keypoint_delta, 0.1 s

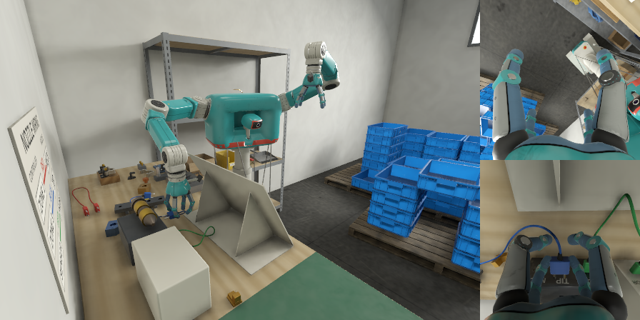R -222 434 749, 0 100 1, -11 1 -99, 39, tips 0 -25 123, 25 0 123, 0 28 124, -28 0 124. L 307 77 1026, 0 100 0, -92 0 -38, 126, tips 0 73 123, 73 0 123, 0 -73 123, -73 0 123. Base. Camera 510, 0 30 95, 100 1 0

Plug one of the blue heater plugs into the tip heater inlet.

R501522493504500488506501518t500500500i500500500m500469485r531500485 L500500500 B500500500
